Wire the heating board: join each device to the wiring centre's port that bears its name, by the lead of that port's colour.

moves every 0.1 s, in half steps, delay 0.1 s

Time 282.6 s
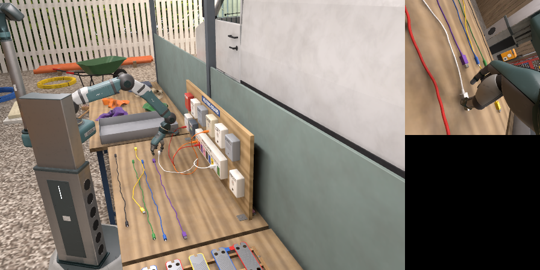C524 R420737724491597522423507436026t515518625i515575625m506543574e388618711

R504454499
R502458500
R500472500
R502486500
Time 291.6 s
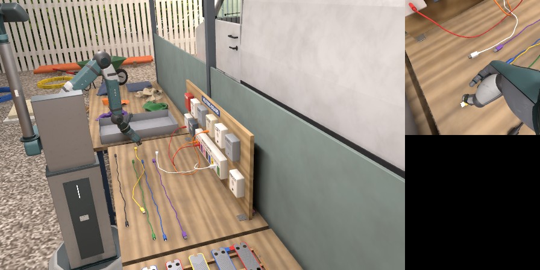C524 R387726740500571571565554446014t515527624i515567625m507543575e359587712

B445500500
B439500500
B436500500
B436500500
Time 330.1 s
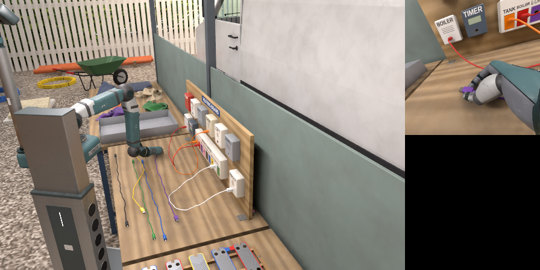C524 R420741732500554584600500500004t516532624i516559625m506544573e391627685

R500496500i503482493m501500497
R500490500m501500497
R498476498t500515495i502486495m500500497
R497462493t500509497i502491497m500500497
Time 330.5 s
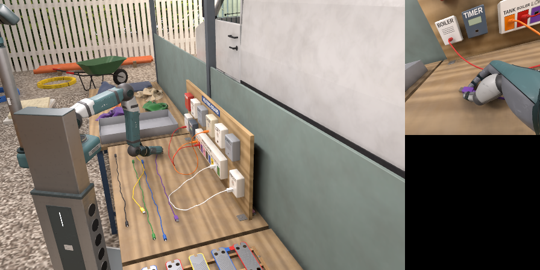C524 R420740732500555584600500500003t516533624i516558625m507544570e391626685

R498456489t500507498i501493498m500500497
R500458490m500500497
R499468494500500500500m500500497
Rm500500497
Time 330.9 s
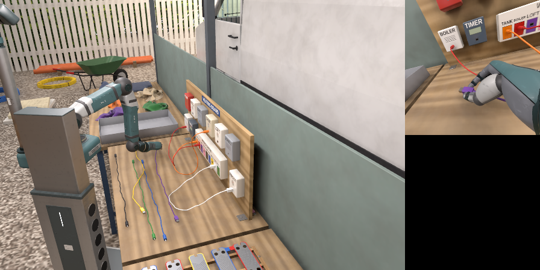C524 R420731730501555584600500499004t516532624i516559625m507544566e390618683

R500496500
Rm500501498
hold
hold
R504490482497504503500
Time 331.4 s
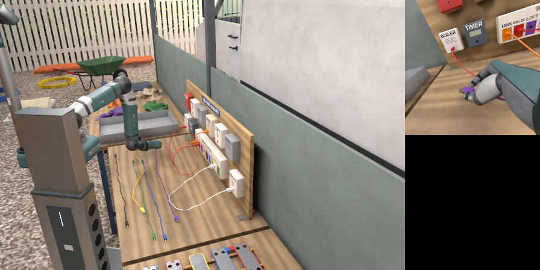C524 R420730730501555584600500499005t516532624i516559625m507545563e390616683

R512472453490508510500
R518468426485514515500
R520478408484518517500t501509498i502491497
R523492401486520517500t501508498i501492497
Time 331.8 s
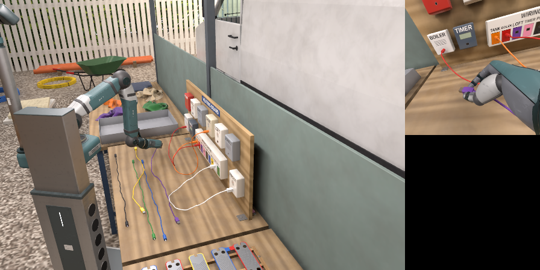C524 R422725718502561579599507492005t516532624i516559625m507545563e391607677

R526500399486522517500t501510498i502490497
R524502397486522516500t501512496i502489496
R524502395488524516500t501514496i502487496
R524502395488524516500t501515495i502485494
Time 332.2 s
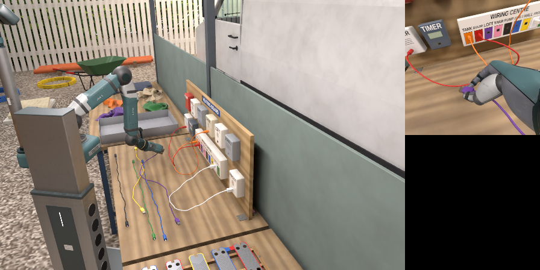C524 R427725697507569572595517475004t516533624i516559625m507545563e395599666

R526502395490526516500t501516494i502483493
R524496395493526513500t502517494i503482493
R523490394494526509500
R523488394496526507500
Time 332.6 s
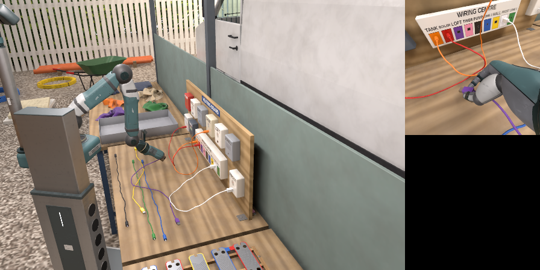C524 R433725672513574566585525454004t516533624i516558625m507545563e399593649

R522490396499528504500
R516494424500520500500
R508498463
R503500488498502500500t501515496i503486495m500500499
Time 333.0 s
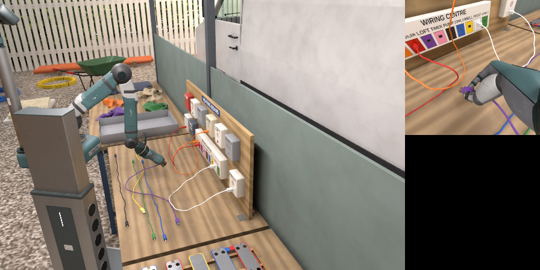C524 R437723657521574563577526443004t516533624i516558625m507545563e401591640

Rt500509498i501491497
Rt500507498i501493498
hold
hold
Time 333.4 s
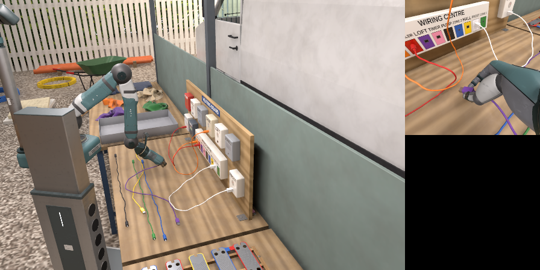C524 R437724657521575563577526442005t516532624i516559625m507545562e401591639

hold
hold
R503500497500502500500 B500500501
B500500503
B500500506
